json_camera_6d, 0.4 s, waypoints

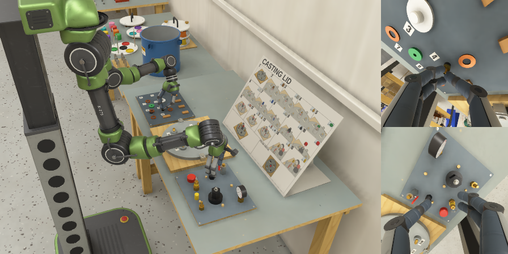R 101 160 1487, -1 80 60, -48 52 -70, 50, tips 0 -34 145, 12 33 147, -12 33 147. L -147 -111 2020, -40 86 33, 87 47 -16, 0, tips 0 8 145, 12 -7 147, -12 -3 145. Base. Camera 1987, 1 -80 -60
{"right": {"position": [0.101, 0.160, 1.487], "rotation": [0.877, 0.293, -0.380, -0.480, 0.524, -0.704], "gripper": 0.050, "thumb": [0.000, -0.034, 0.145], "index": [0.012, 0.033, 0.147], "middle": [-0.012, 0.033, 0.147]}, "left": {"position": [-0.147, -0.111, 2.020], "rotation": [0.293, -0.221, 0.930, 0.869, 0.468, -0.162], "gripper": 0.000, "thumb": [0.000, 0.008, 0.145], "index": [0.012, -0.007, 0.147], "middle": [-0.012, -0.003, 0.145]}, "base": [0.000, 0.000, 0.000]}

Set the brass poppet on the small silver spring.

{"right": {"position": [0.101, 0.160, 1.487], "rotation": [0.877, 0.294, -0.380, -0.480, 0.524, -0.703], "gripper": 0.050, "thumb": [0.000, -0.034, 0.145], "index": [0.012, 0.033, 0.146], "middle": [-0.012, 0.033, 0.146]}, "left": {"position": [-0.146, -0.126, 2.008], "rotation": [0.300, -0.220, 0.928, 0.865, 0.473, -0.168], "gripper": 0.000, "thumb": [0.000, 0.003, 0.143], "index": [0.012, 0.000, 0.144], "middle": [-0.012, -0.002, 0.145]}, "base": [0.000, 0.000, 0.000]}
